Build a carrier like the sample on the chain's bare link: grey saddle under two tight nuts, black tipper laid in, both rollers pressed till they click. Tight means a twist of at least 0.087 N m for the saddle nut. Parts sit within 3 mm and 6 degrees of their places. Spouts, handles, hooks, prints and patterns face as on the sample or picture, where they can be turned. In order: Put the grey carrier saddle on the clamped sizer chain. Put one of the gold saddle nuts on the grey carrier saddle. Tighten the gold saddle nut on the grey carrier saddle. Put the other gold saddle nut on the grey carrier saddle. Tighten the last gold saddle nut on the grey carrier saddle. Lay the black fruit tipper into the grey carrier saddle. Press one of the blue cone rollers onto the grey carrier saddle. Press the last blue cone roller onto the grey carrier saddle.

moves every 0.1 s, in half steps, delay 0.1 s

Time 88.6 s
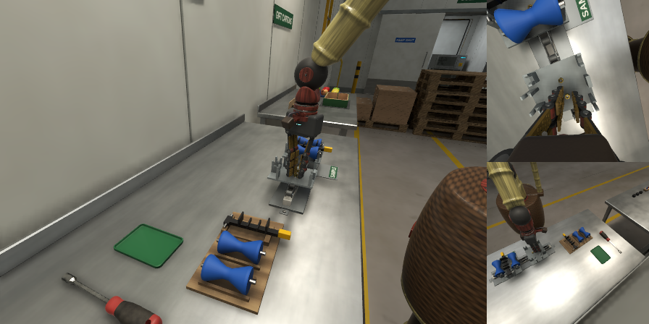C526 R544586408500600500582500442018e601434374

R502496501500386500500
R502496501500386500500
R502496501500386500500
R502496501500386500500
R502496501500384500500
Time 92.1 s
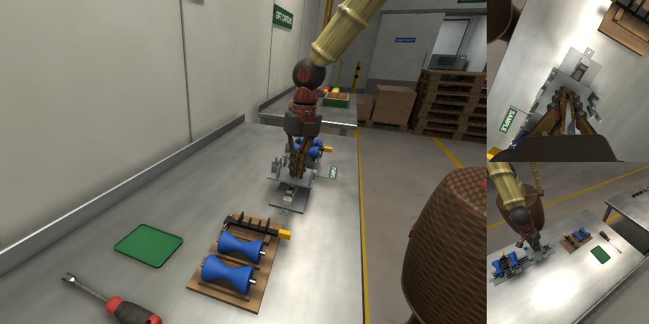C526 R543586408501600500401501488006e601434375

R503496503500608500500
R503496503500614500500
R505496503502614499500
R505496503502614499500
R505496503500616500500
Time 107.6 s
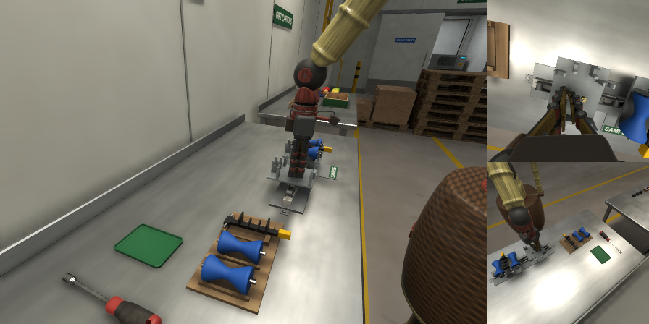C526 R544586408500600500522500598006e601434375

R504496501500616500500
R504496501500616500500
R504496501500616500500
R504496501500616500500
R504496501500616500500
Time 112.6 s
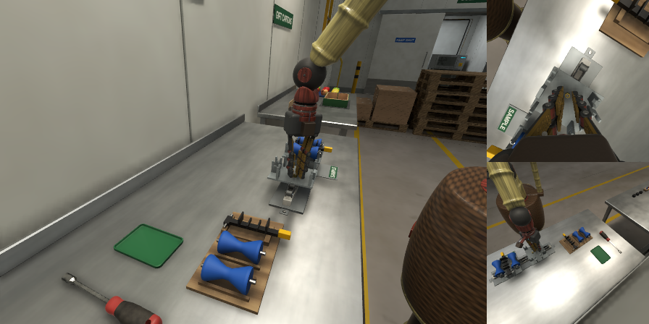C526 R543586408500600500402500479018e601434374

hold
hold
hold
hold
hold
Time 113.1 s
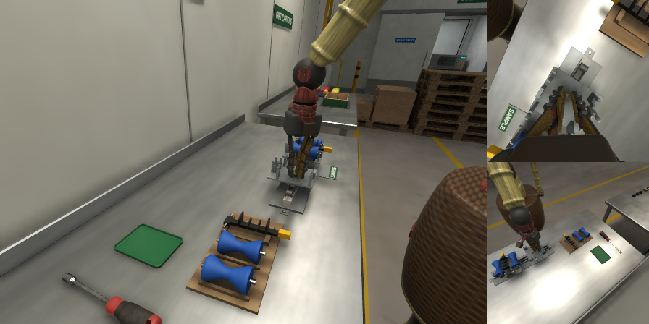C526 R543586408500600500402500479012e601434374

hold
hold
hold
hold
hold
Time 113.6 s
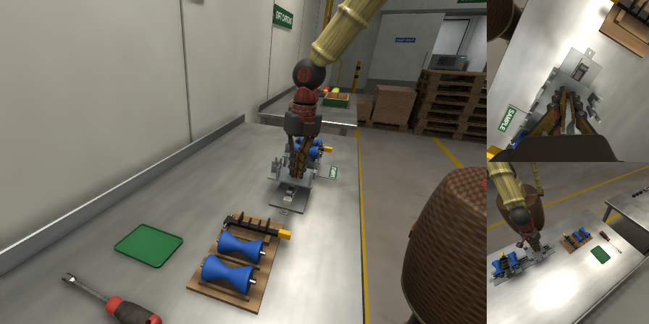C526 R543586408500600500402500479006e601434374

hold
R502496501500522500500
R503496503500548500500
R503496503500578500500
R503496503500600500500
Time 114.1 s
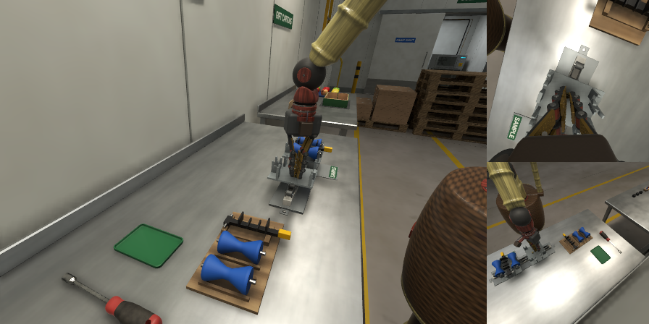C526 R543586408500600500400500502006e601434375

R503496503500612500500
R503496503502616499500
R505496503502616499500
R505496503500616500500
R505496503500616500500
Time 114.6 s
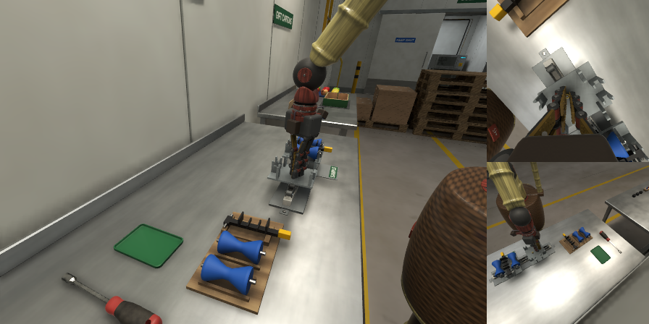C526 R543586408500600500449500586006e601434375

R505496503500616500500
R504496501500616500500
R504496501500616500500
R504496501500614500500
R504496501500614500500
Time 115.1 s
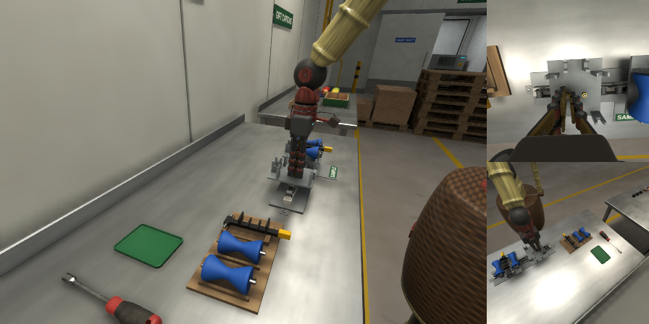C526 R544586408500600500549500587006e601434375

R504496501500616500500
R504496501500616500500
R504496501500616500500
R502496501500616500500
R502496501500616500500
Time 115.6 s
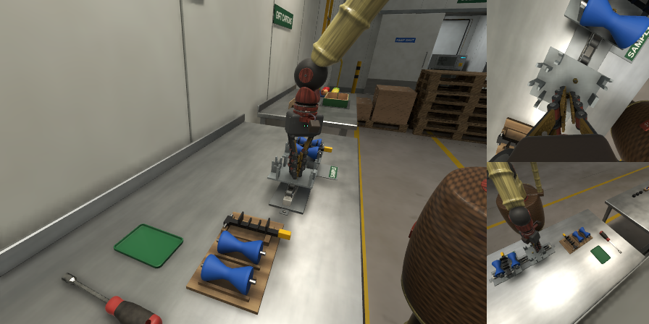C526 R544586408500600500599500512006e601434375

R502496501500610500500
R502496501500590500500
R502496501500566500500
R502496501500538500500
hold
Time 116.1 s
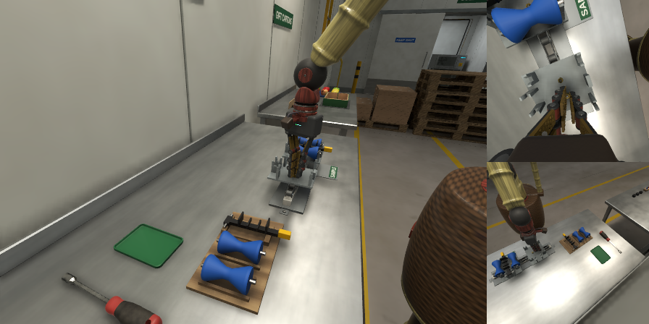C526 R544586407500600499572500431006e601434375

hold
R502496501502502499514
hold
hold
hold
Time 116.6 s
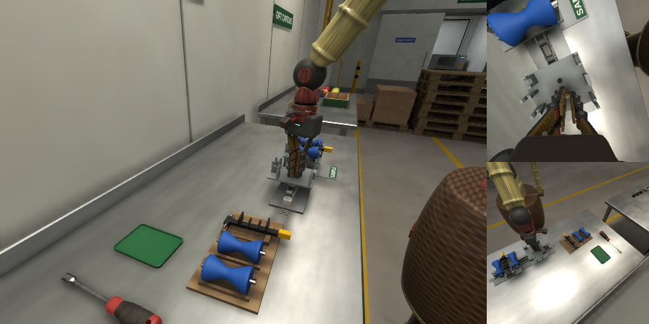C526 R544586408500600500571500429010e601434375

hold
hold
hold
hold
hold
R504486501
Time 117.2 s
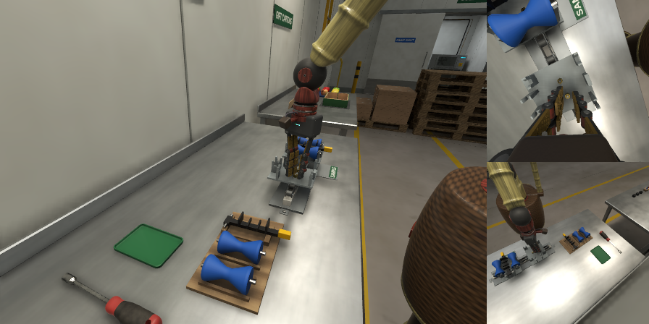C526 R544586408500600500570500429020e601434374

R504470499
R500452492501494504500
R499444482502482506510
R495448468505466511500
R489458453508452514500
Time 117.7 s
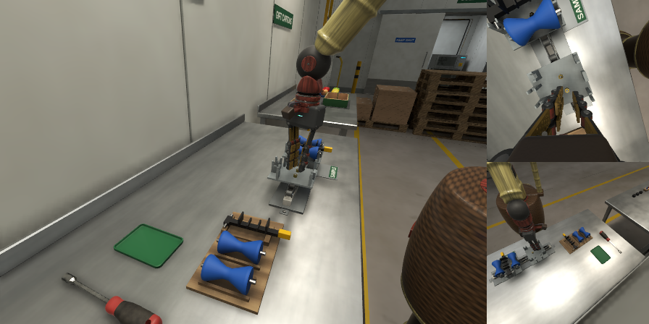C526 R543578406498600501574502433020e606429371

R483470440513438515500
R481480433514426513500
R480494427515420508500
R479504425514420504500
R481516422511420501500
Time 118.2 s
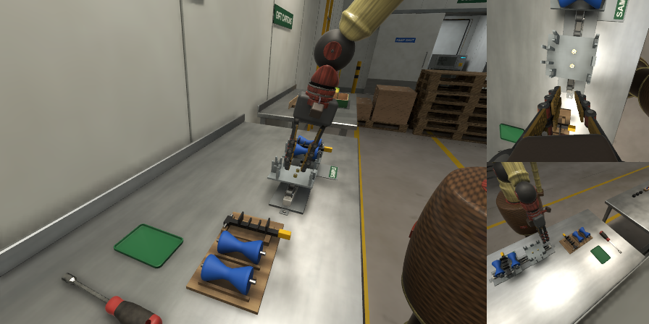C526 R538571390484599507598516486030e614424360

R481524422510418497500
R481528422511418495500
R481526422510418493500
R483524424510422491500
R483520430508426492500
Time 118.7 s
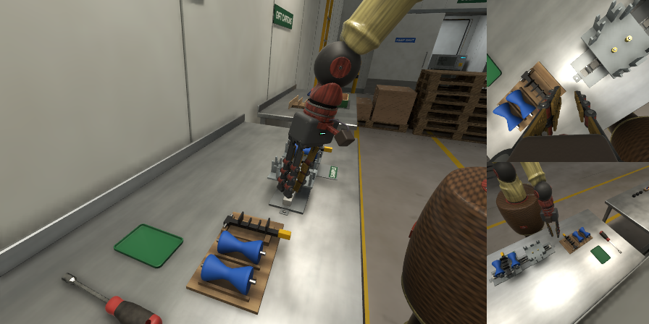C526 R533577372483598506585512551030e608427353

R485516440506434492500
R488512449505446495500
R492512463505460495500
R495512474503472497500
R498512486501484498500
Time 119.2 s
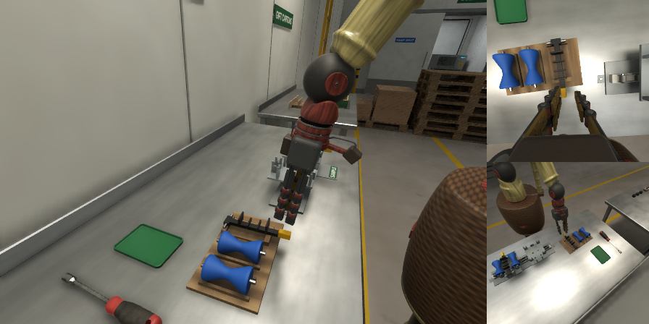C526 R528583354488599505539501592030e601430348

R500510494
R501506498498498501500
R502502499
hold
hold
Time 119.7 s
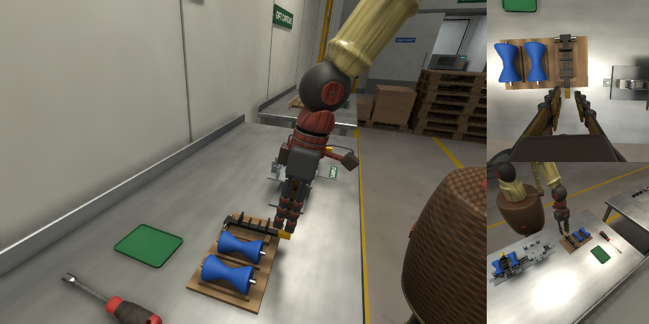C526 R527586352489599504532500595030e598432347

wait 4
R500506500
R498516501
R496530501
R494536502501502502500
R496534501
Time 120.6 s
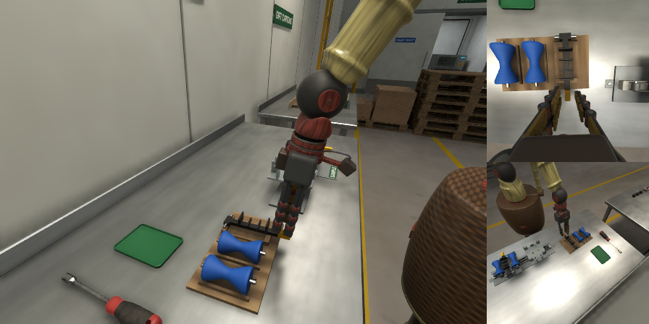C526 R527590352489599504532500595030e595434347

R498522501501500502500
hold
R502500499
hold
R504496499500500500478
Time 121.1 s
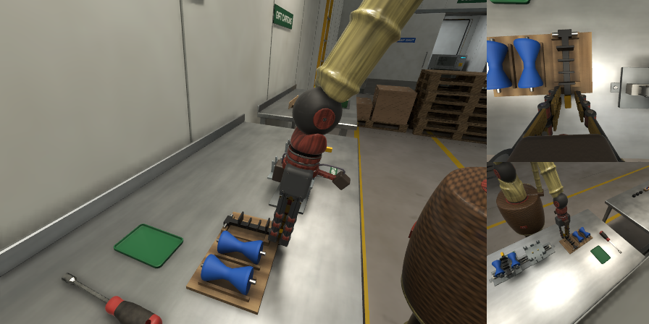C526 R525596353488599504532500595030e591438347

hold
hold
hold
hold
hold
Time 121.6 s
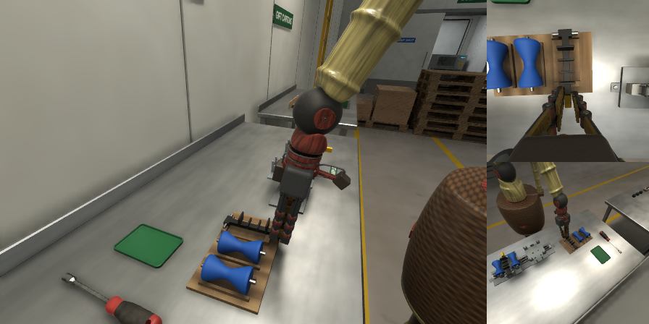C526 R526596353488599504532500595014e591438347

hold
hold
hold
hold
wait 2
R502486501
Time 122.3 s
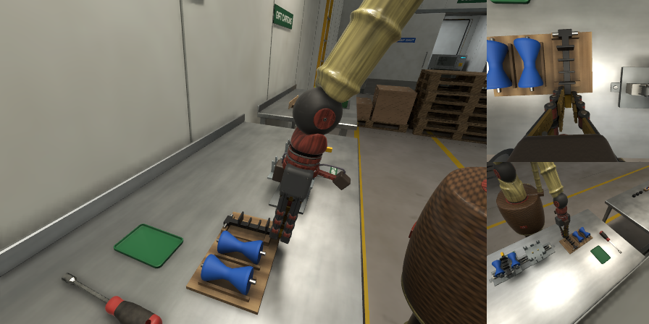C526 R526596353488599504532500595013e591438347

R505472503
R513458515501500502500
R526450532501502504500
R538448556500502508500
R551452573500502508500
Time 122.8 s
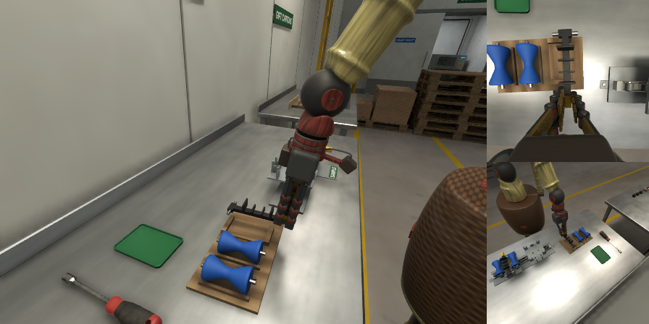C526 R529587357486599504533501594013e597433349

R555456580502504508500
R556458582504504505500
R556458582505504503500
R558460581504504501500
R558464583
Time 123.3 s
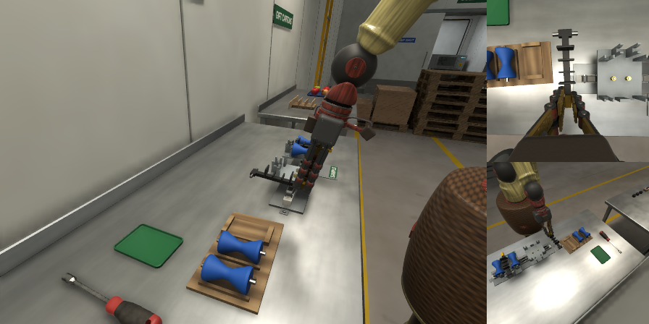C526 R543576379480598506535502593013e615424356

R561470585503502495500
R559478585502504491500
R557488580499504488500
R547498566497502488500
R534508549498502492500
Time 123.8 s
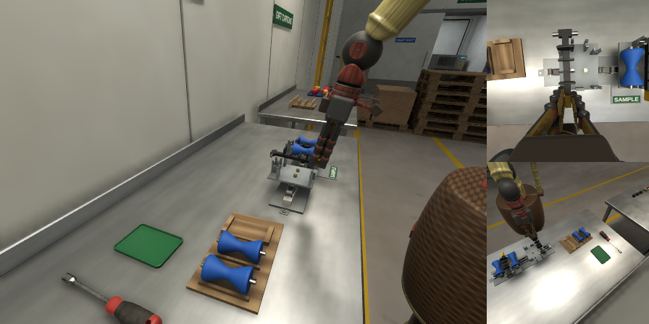C526 R557571400485599505538501593013e624421361

R520514528500502494500
R511512509
R504508501
hold
hold
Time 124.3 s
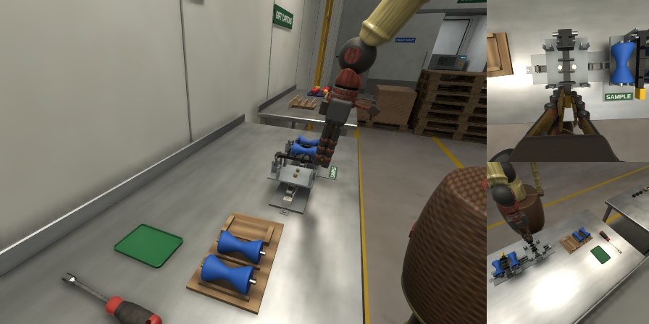C526 R561574405489599505539500592013e622422365

hold
hold
R502498499
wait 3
R502502501501500502500
R502506501
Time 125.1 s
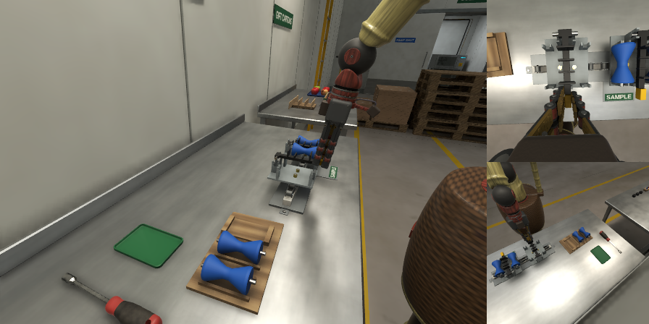C526 R561574405489599505539500592013e622422365

R502510499
R502510499
R502514499501500502500
R502514501
R504514501
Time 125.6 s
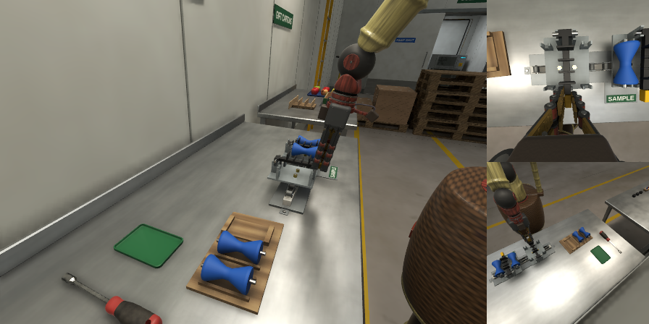C526 R560578405488599505539500592013e620424367

R502512499
hold
R502498499
hold
hold
R504498501500500500512
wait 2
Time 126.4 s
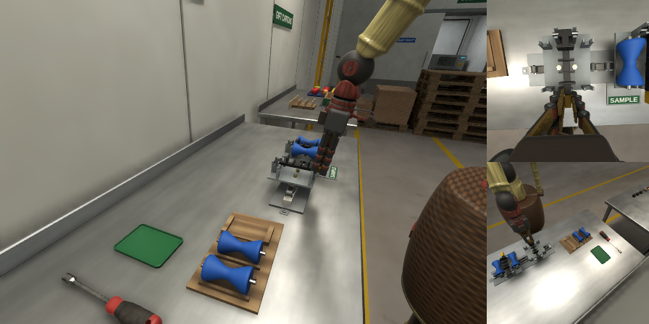C526 R560581406488599505539500592013e618425368

hold
R502498499
hold
hold
hold
hold
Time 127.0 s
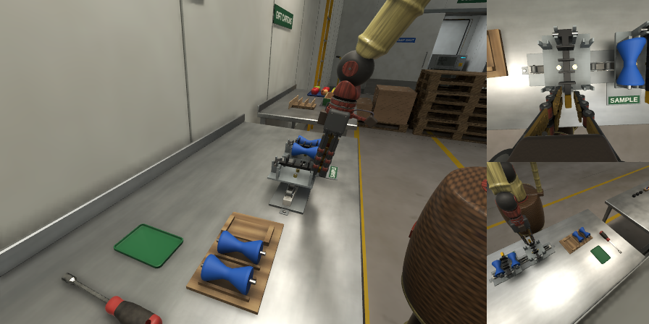C526 R560581406488599505539500592025e618425368

hold
R506484498
R505468496500502500500
R499450490501506502500
R492444477500512506540
R472450458499526513540
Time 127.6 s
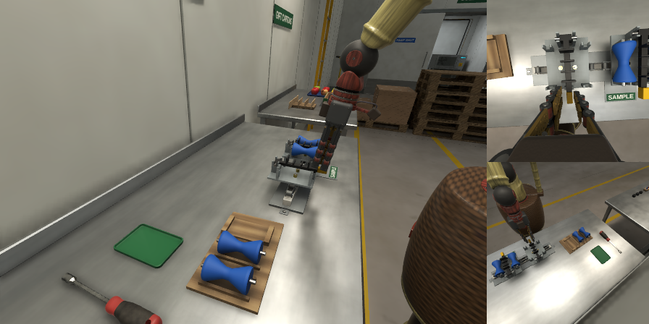C526 R560574404487599506541500591025e622423365

R451464443498538517540
R435480429493546521540
R424488421489552522540
R423498416486554518540
R422506414481554516540
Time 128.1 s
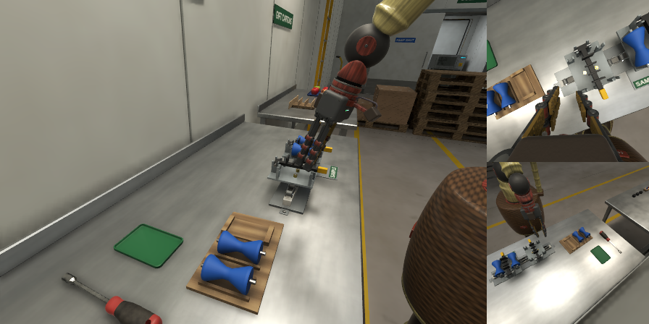C526 R544567387474596510572512568040e626419356

R423514416478554512540
R425520415477554508540
R425524415476552503540
R426524415476552496533
R426526415478554489500
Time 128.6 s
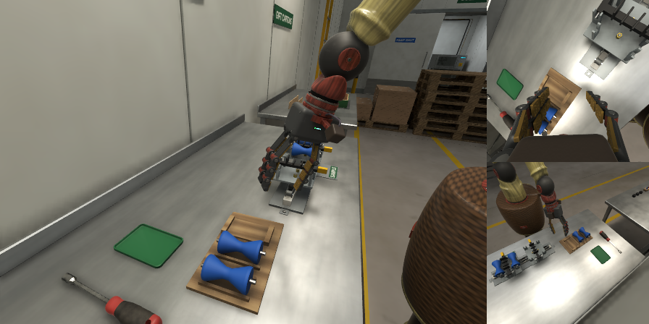C526 R524573364473596506594525523085e611424351

R427526416481554483500
R433524423485550477500
R442522433489542476500
R458520447492534479500
R471518462494524485500
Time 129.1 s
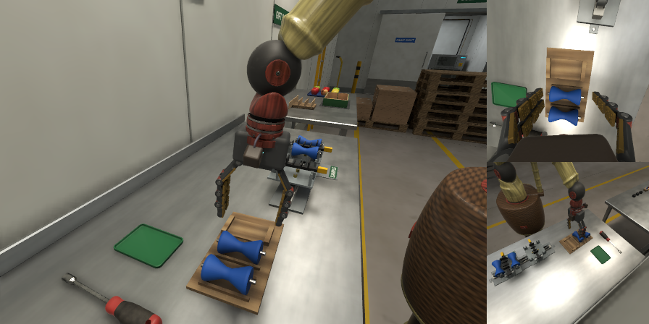C526 R506580344494600502597507477104e588435345

R486514479496514493500
R496512493498506499500
R502508499
R502502499
R502500499
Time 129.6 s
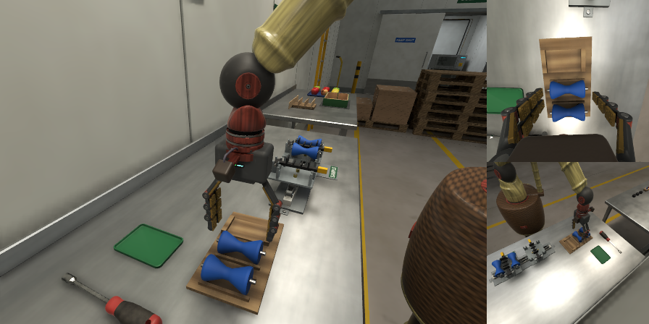C526 R503584341499600500595501468104e580441343

R502498499
hold
hold
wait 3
R502502501
R502508501
